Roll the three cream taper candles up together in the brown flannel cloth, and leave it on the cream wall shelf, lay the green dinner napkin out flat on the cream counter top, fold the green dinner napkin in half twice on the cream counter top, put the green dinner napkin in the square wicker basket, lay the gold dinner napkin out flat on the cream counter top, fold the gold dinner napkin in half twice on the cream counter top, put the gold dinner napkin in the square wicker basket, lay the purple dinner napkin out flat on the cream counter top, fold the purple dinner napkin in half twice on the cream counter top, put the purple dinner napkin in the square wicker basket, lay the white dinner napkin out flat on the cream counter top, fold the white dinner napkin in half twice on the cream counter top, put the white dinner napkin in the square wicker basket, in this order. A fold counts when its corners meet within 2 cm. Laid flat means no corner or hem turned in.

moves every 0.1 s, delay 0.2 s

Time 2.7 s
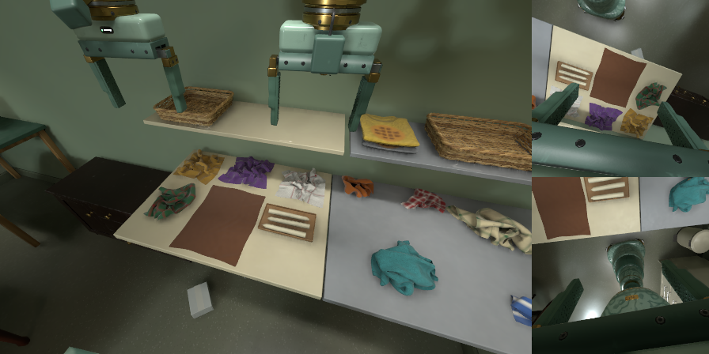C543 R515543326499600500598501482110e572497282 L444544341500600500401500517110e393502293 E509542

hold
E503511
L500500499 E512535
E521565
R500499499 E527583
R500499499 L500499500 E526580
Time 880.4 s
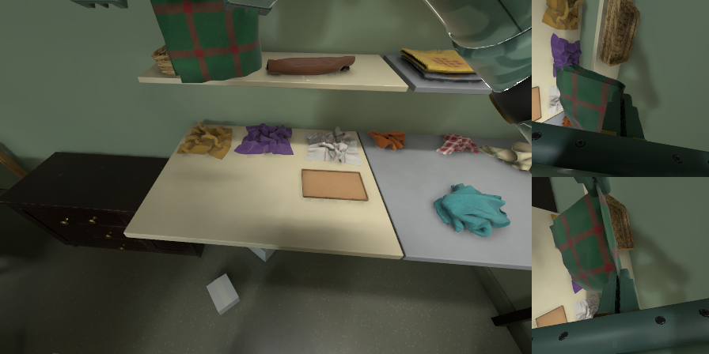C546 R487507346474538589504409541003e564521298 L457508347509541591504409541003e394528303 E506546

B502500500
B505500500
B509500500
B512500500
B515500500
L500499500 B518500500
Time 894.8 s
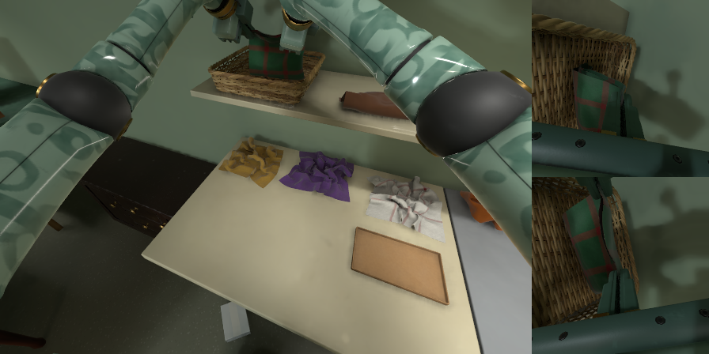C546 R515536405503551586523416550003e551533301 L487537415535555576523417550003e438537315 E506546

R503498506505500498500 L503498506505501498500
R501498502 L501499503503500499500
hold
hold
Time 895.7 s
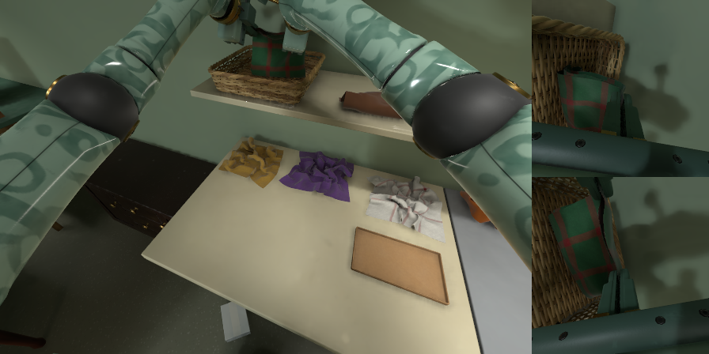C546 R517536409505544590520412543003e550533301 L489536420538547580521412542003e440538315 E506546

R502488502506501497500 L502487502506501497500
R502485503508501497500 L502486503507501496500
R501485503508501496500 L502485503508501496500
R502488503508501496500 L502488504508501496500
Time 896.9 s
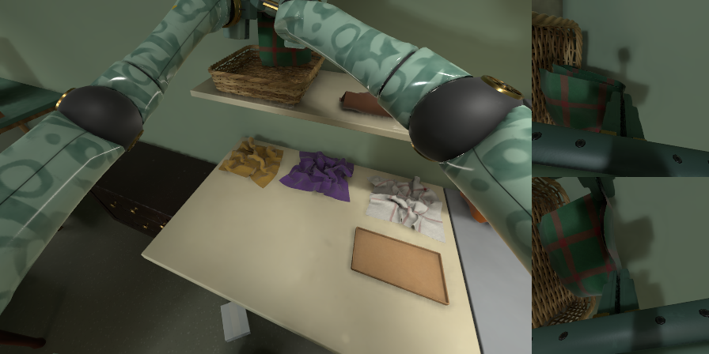C546 R520526415513514598507401514003e550534301 L492527427546515587507401514003e440542316 E506546

R500498500 L500499501
hold
R500499499501500500500
hold
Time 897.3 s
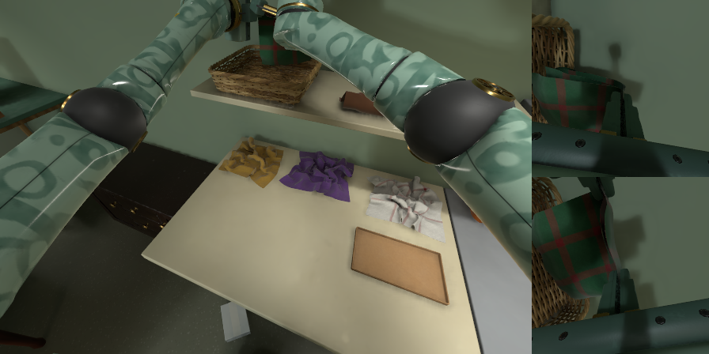C546 R520526416515509599504400508003e549535301 L493526428548509587504400508003e441542315 E506546

hold
hold
hold
R501502499 L500501499501500500500
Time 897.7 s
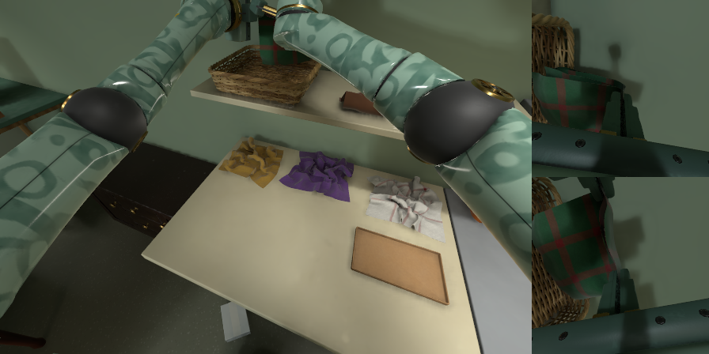C546 R520526416515508599504400508003e549535301 L493526428548509587504400508003e441542315 E506546

R501504499 L500504499
R500507500 L500508500501500499500
R499509500501500499500 L500508499
R499509499 L500508499
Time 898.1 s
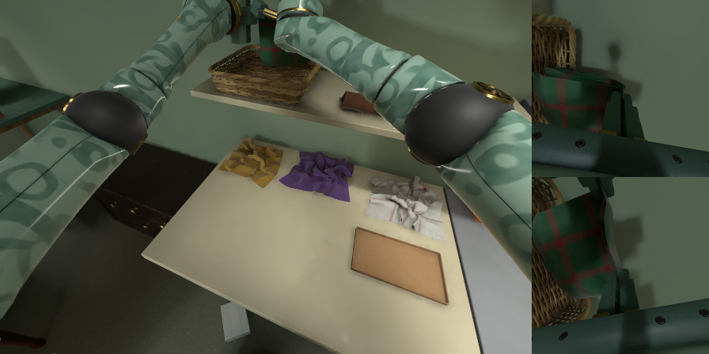C546 R520527416515508599504400508003e549536301 L493528428548508588504400507003e441543316 E506546

R500506498 L500506499
R500504497498500501500e503498500 L499504498498500501500
R499503496495499503500 L498502496495499503500
R498501494493499504500 L497501493493499504500
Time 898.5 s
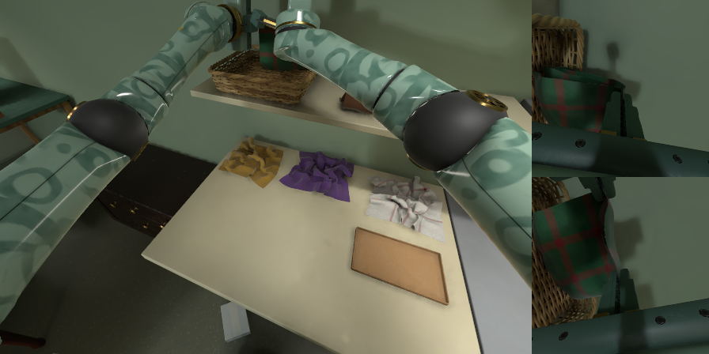C546 R520531416515508599504400507003e550538302 L493531428548508587504400507003e440546315 E506546

R498501492492499504500 L497502490492499504500
R496502491491499504500 L496502489492499504500
R496502490491499504500 L495502489491499505500
R496502490491498504500 L495502489491499505500
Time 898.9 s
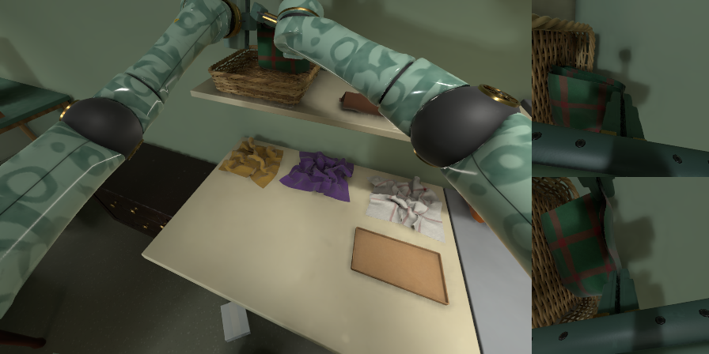C546 R519532413513519597509402518003e552537302 L492533425546520587509402518003e438546316 E506546

R497502490491498505500 L496502489491499504500
R497503490491499505500 L497503489491499504500
R497504491492500504500 L497504490491499504500
R496505491492500503500 L496505490492499504500
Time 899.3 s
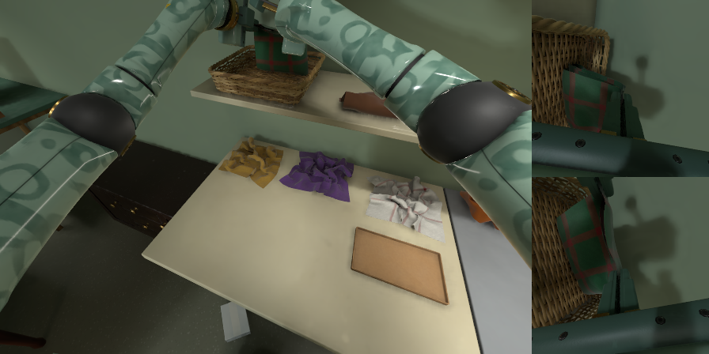C546 R517533409508532594516406531003e553535302 L489534421542534584515406531003e436544316 E506546

R496505490491499503500 L496505490492500504500
R496505490492499504500 L496505490492500504500
R497505492492500504500 L497504490492500504500
R498504494493500503500 L498504493493499504500
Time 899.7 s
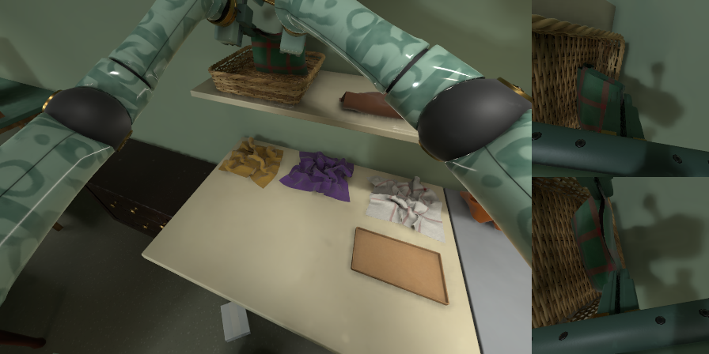C546 R516536406505544590520412542003e553535301 L488536417539547579520412542003e435542316 E506546

R498503495495500502500 L498503495494499503500
R499501497497500502500
hold
hold
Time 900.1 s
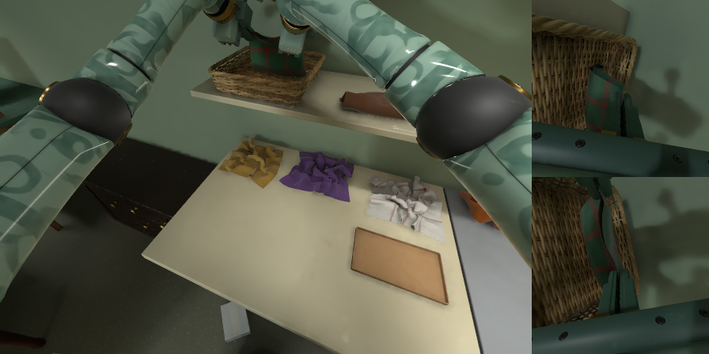C546 R515538403503552585524417550003e552534301 L487538414536556575524417550003e437539316 E506546

hold
hold
R499501497498500500500 L499501497498500501500
R499504495496500501500 L498503495496500502500
R498506493495500502500 L497506493495500503500
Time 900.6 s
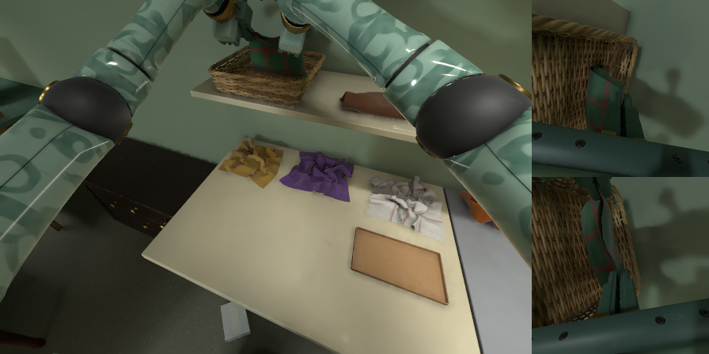C546 R514538403503553585525417551003e552534301 L487538414536556575524417551003e437539316 E506546

R497507491494500503500 L497507492494500503500
R497507491494500503500 L496508491494500503500
R497508491494500503500 L496507491494500503500
R497507492494500503500 L496507492494500503500
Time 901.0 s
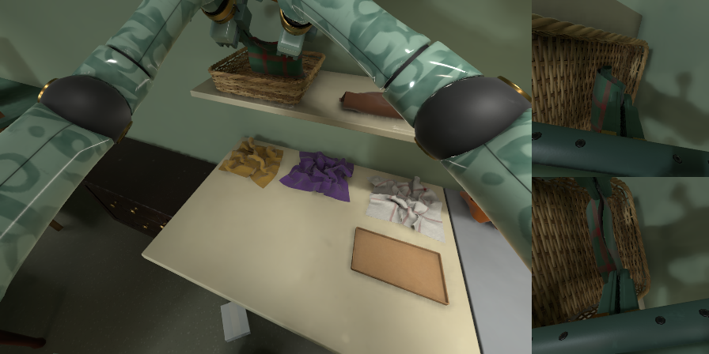C546 R513540400501559581527422557003e552534301 L485541411533563570527423557003e437538316 E506546

R497506493494500503500 L498506493494500502500
R497505493494500502500 L498505493495500502500
R498505493495500502500 L498505493495500502500
R498505493495500502500 L497505493495500503500
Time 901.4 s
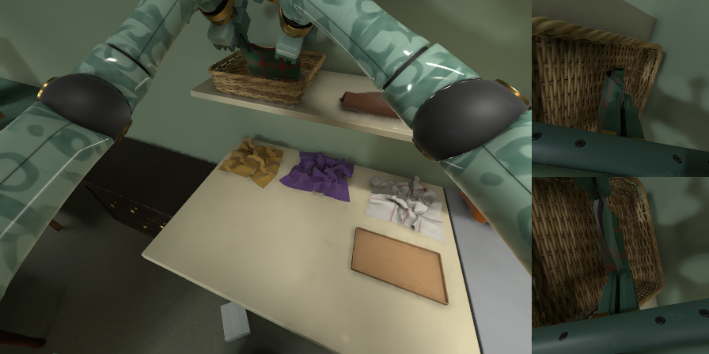C546 R512544397498566575530429563003e551535301 L484544408531570564530429563003e437538316 E506546

R498506493495500502500 L498506493495500503500
R497507493495500502500 L498507493495500502500
R497507493495500502500 L497508493495500502500
R497508493496500502500 L497508494496500502500
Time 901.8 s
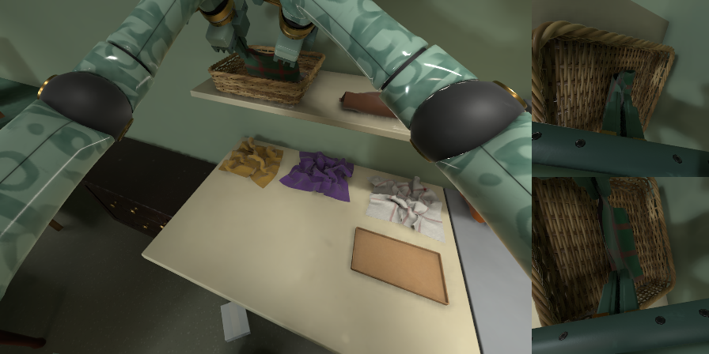C546 R511546395496571570532435568003e551535301 L483547406528576559533435568003e438537316 E506546

R498509493496500502500 L497509494496500502500
R498509494496500502500 L497509493496500502500
R498508494496500502500 L498508493496500502500
R497507493496500502500 L498507494496500502500
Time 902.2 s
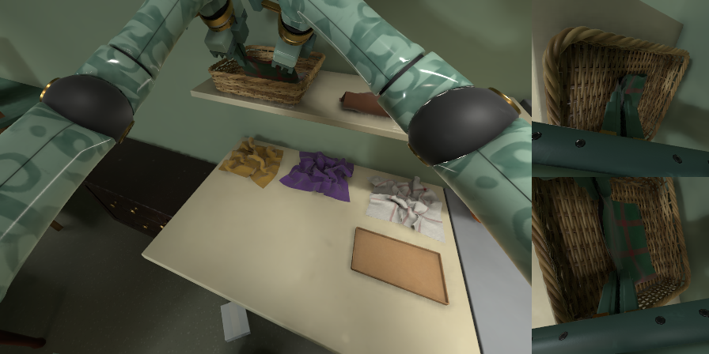C546 R510550392494575566534440572003e551537302 L482551403526580554534440572003e438538316 E506546

R498507493496500502500e503501500 L498507494496500502500
R498506494496500501500 L498506493496500501500
R498504494497500501500 L497505493497500501500
R497502493496500502500 L497502494497500502500
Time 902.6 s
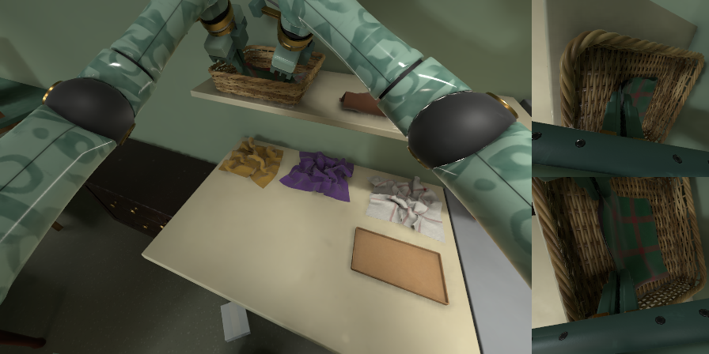C546 R509554390491578561536445575003e552538302 L481554401523584550536445575003e438539316 E506546

R498501493496500502500 L497500493496500502500
R498499492496500502500 L498499492496500502500
R498499492496500502500 L497499493496500502500
R497499494496500501500 L498499494496500501500
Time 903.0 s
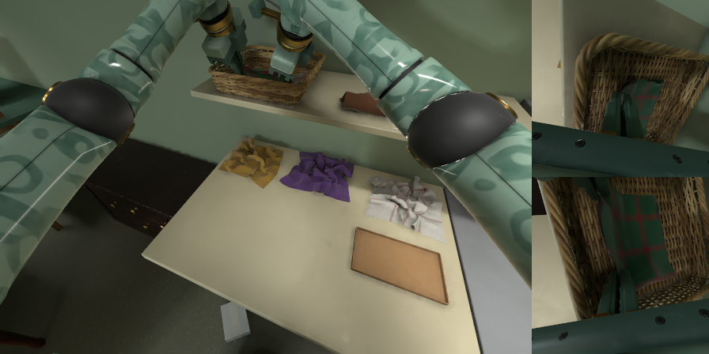C546 R507555387489581557537450578003e552538302 L479555398521587545537450578003e438539316 E506546

R498500496497500501500 L498499495497500501500
hold
hold
R500499499
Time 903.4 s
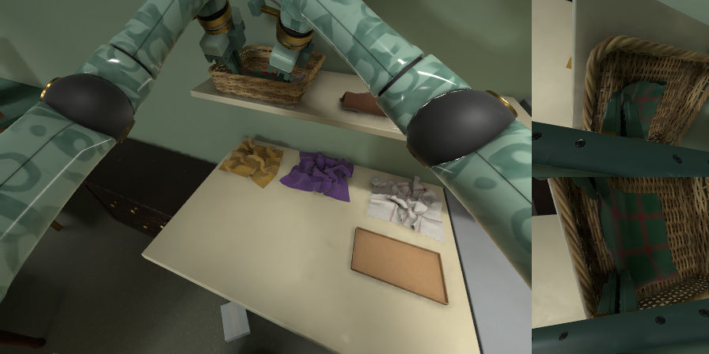C546 R507555385488584553538455580003e551538302 L479555396520589541538454580003e438538316 E506546

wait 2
R500499499500500500510 L500499499500500500505
R500498499500500500512 L500499499499500500511
R500497500 L500498500
R500497500499500501507 L501496500499500501508
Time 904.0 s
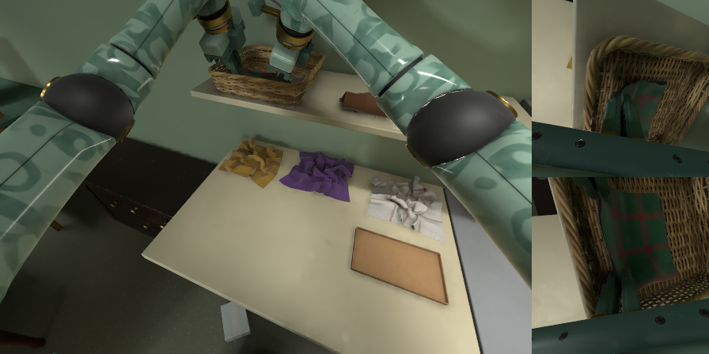C546 R507555385488584553538455580013e551538302 L478555396520589541538455580006e438538316 E506546

R500496500 L501496499
R500495499 L500495499
R499493498 L499494498
R499492497 L499492497
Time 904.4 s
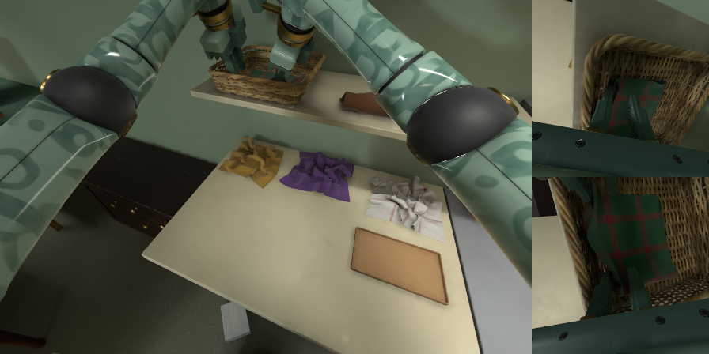C546 R507554385487584552539456581022e550537301 L479554396519590540539456581022e440536315 E506546

R499490496 L498489496501500500500
R499488495501500499500 L498487495
R498486495 L498487495
R499486496 L499487496501500499500
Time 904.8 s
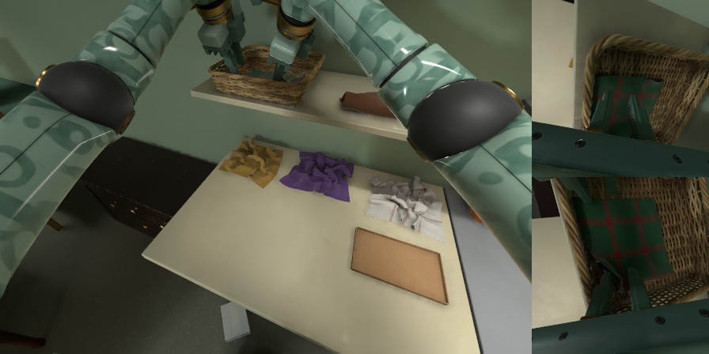C546 R506551384487584552539456581022e550535301 L478551395519590540539456581022e440534315 E506546

R499487497501500500500 L500487497
R500487499502500499500 L500487498502500499500
R500486499502500499500 L500486499
R500487499502500499500 L500486499502500499500
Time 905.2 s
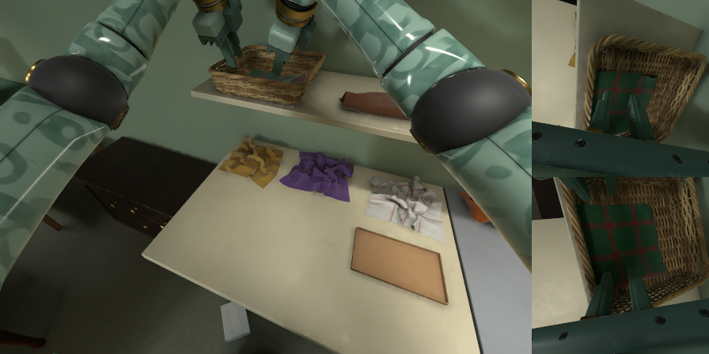C546 R506545383488584553538454580022e550532301 L478546394520589541538454580022e439532315 E506546

R500487499502500499500 L501486499502500499500
R500486499503500499500 L500486499503500499500
R499484498503500499500 L499484498503500499500
R499483497503500498500 L498483497503500498500
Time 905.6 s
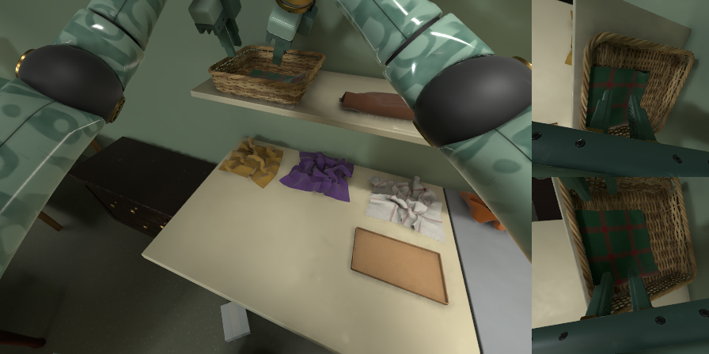C546 R506539383489582556538451579022e548529300 L478540394521587544537451579022e439529315 E506546

R498484496503500498500 L499484496503500498500
R498488496503500499500 L498488496503500499500
R500493498 L499493498
L500498499
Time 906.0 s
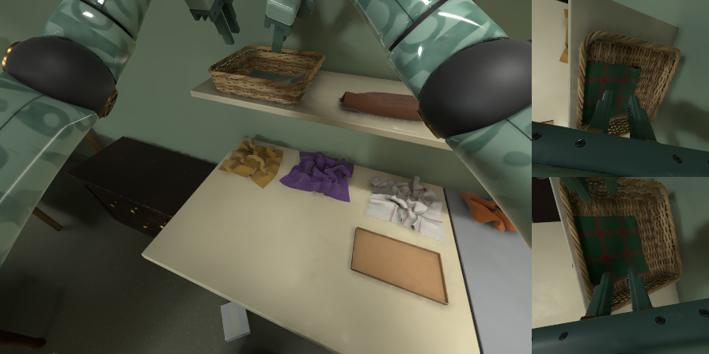C546 R505533382491580559536447577022e548526300 L477533393523585548536447577022e437528314 E506546

hold
hold
hold
B500500491
